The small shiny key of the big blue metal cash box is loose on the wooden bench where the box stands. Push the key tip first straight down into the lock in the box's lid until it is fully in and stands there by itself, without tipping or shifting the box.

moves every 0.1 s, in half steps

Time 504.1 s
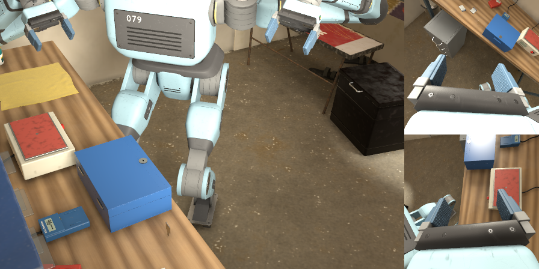C536 R398648564554563444426504433094e307682632 L555627524456564437415494553094e641638618

hold
L490504490500502500500
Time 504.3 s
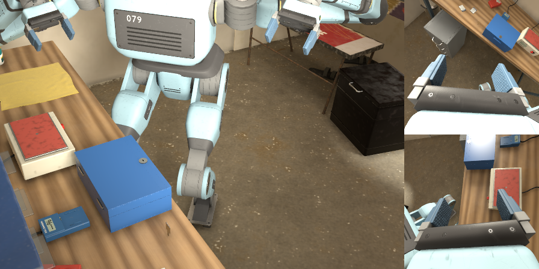C536 R398648564554563444426504433094e307682632 L555628524456564437416494553094e641638618

L477512474500504500500
L461522454500506500500
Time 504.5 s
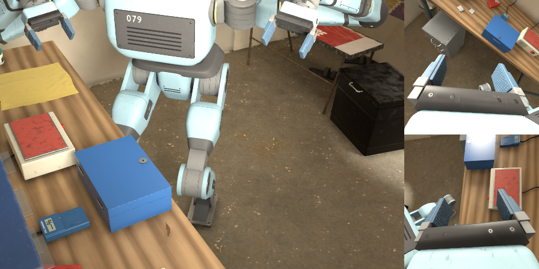C536 R398648564554563444426504433094e307682632 L552629521455564438417494555094e640639614

L447530439500510497500
L441536434500510497500
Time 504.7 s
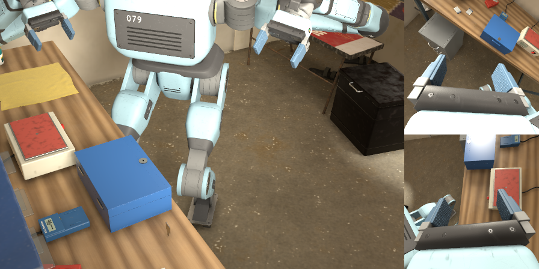C536 R398648564554563444426504433094e307682632 L545633513453565440419495558094e638643603

L438536433499510498500
L440536435499510498500
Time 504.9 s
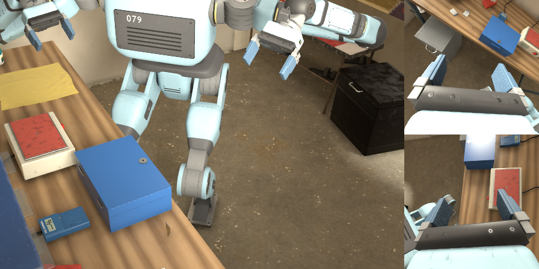C536 R398648564554563444426504433094e307682632 L538637506451565442421495561094e634647592

L440536435499510498500
L440540435499512498500
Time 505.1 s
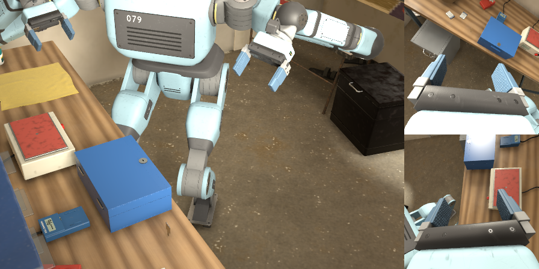C536 R398648564554563444426504433094e307682632 L532641499449565444424496565094e629651582

L441540434499512498500e453530426
L442540435499510498500e453526433
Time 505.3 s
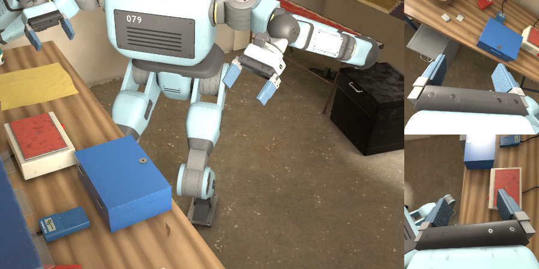C536 R398648564554563444426504433094e307682632 L527645493447565446426496567094e624655574

L441542437499510498500
L441544437499510498500
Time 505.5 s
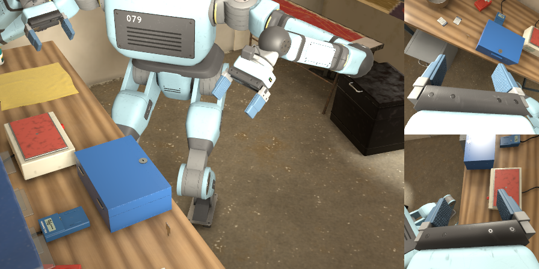C536 R398648564554563444426504433094e307682632 L518651484445566448430497571094e618658566

L444546437500510497500
L445546439499510498500
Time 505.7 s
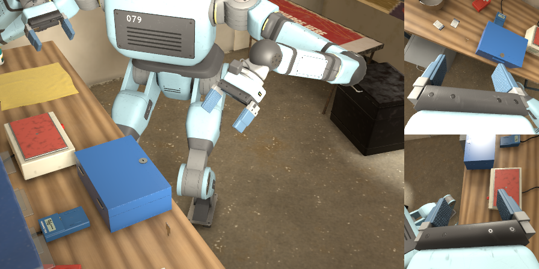C536 R398648564554563444426504433094e307682632 L512656477444566451433498574094e612662560

L446550440499510498500
L446552440499510498500
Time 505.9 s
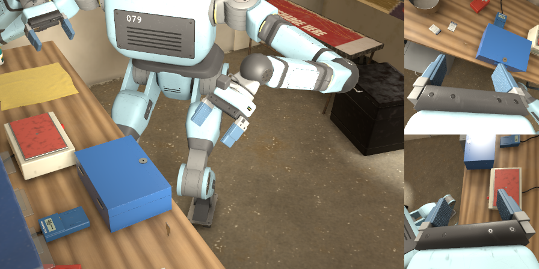C536 R398648564554563444426504433094e307682632 L507660472443567453435498576094e605665555

L447554442499510498493
L448558444499510498500
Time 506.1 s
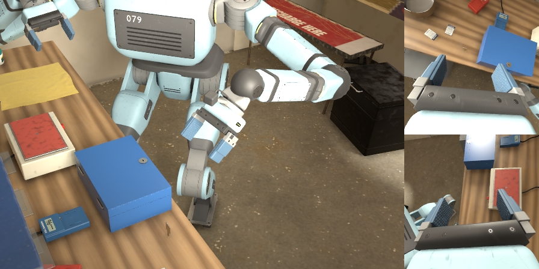C536 R398648564554563444426504433094e307682632 L501666466441567455438499579094e599668550

L449560445499510498486
L453564447500510497500
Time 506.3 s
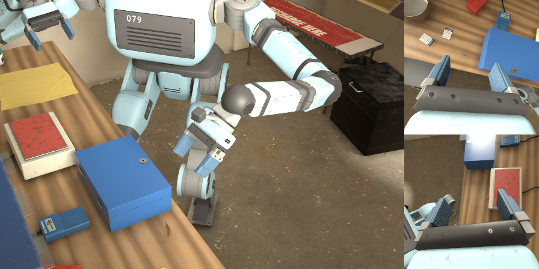C536 R398648564554563444426504433094e307682632 L494675458440568458442499582080e592671546

L456566451500510500493
L458570454500510500500
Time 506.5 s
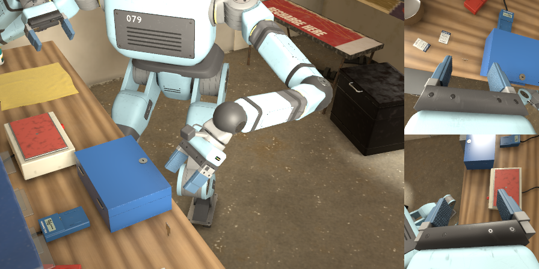C536 R398648564554563444426504433094e307682632 L490680454438568460445499584073e585674543

L461578459499510498493
L467578467499506498500
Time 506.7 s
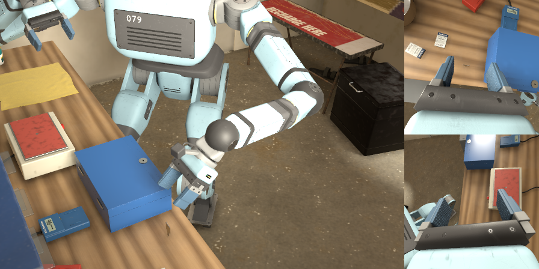C536 R398648564554563444426504433094e307682632 L484691449437568463449500586066e579677541

L477574474
L486562483
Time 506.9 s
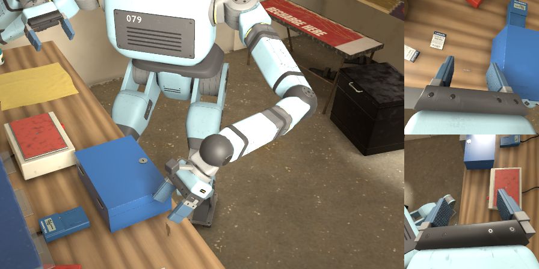C536 R398648564554563444426504433094e307682632 L482699446437569463449500586066e574680540

L491550491
L497528495
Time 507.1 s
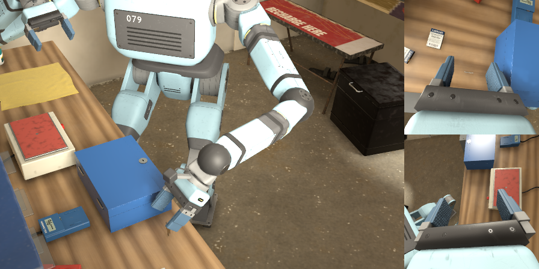C536 R398648564554563444426504433094e307682632 L481704445437568463449500586066e573682540

L499510498
hold
hold
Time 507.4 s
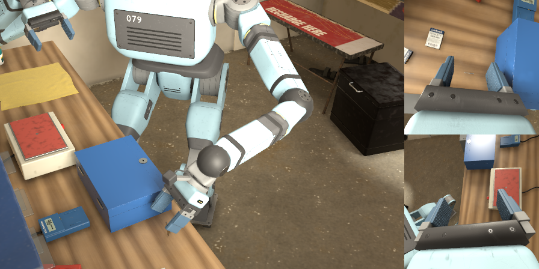C536 R398648564554563444426504433094e307682632 L481704445437568463449500586066e572683540

L502514499500500500486
L502526499500500500481
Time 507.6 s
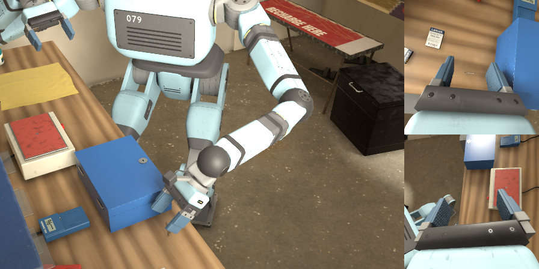C536 R398648564554563444426504433094e307682632 L481705445437568463449500586066e572683540

L500526500
L500520500
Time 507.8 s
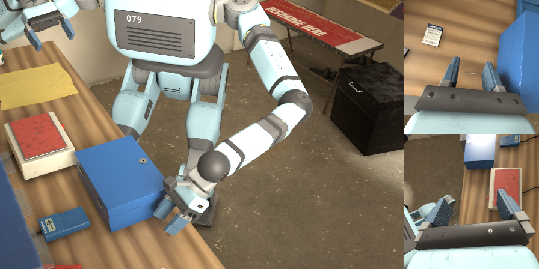C536 R398648564554563444426504433094e307682632 L481708445437568463449500586047e572685541

L500510500
hold
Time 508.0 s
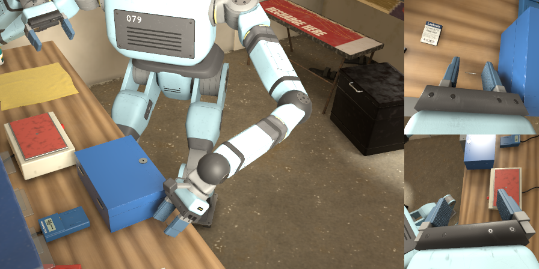C536 R398648564554563444426504433094e307682632 L481710445437568463449500586047e572685541

L500500500
hold
L500500500500500500460
L500500500500500500460
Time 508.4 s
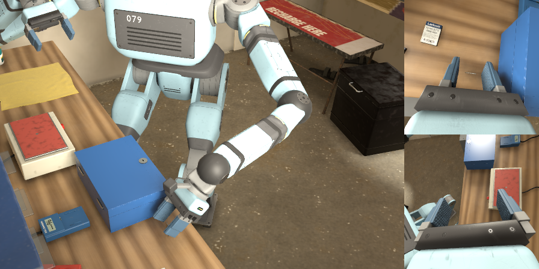C536 R398648564554563444426504433094e307682632 L481710445437568463449500586047e572685541

L500500500500500500460
L500500500500500500460
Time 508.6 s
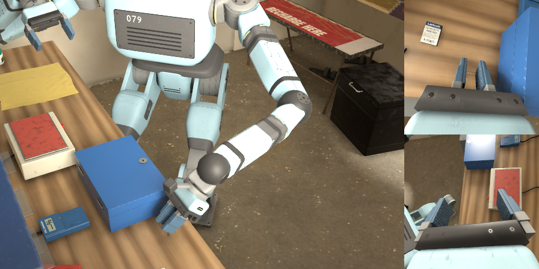C536 R398648564554563444426504433094e307682632 L481710445437568463449500586021e572685541

hold
hold
L500498500
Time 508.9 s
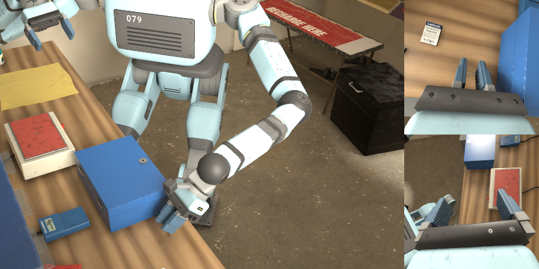C536 R398648564554563444426504433094e307682632 L481710445437568463449500586021e572685541

L500480500
L498458501
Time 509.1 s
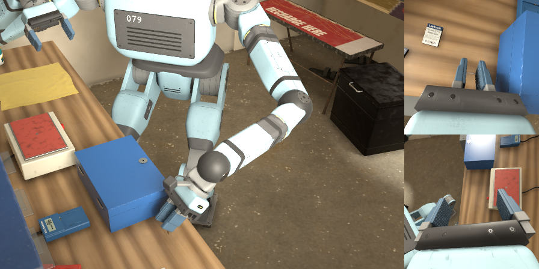C536 R398648564554563444426504433094e307682632 L481707445437568463449500586021e572684541

L495432511
L489414522
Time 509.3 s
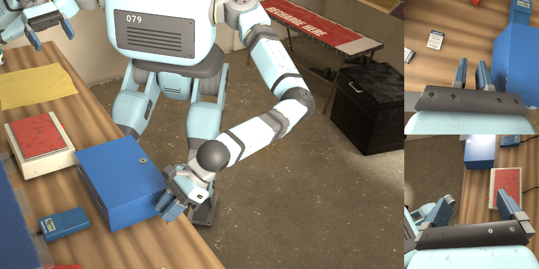C536 R398648564554563444426504433094e307682632 L480699447437568463449500586021e573682540

L477416541
L468430559
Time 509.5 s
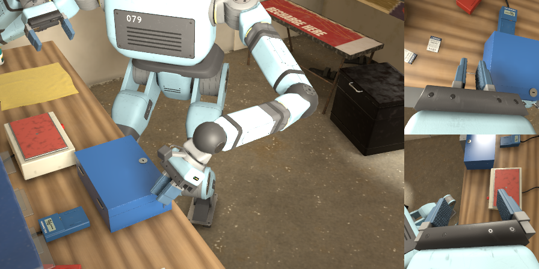C536 R398648564554563444426504433094e307682632 L478691450437568463449500586021e575678539

L461454574
L455476583
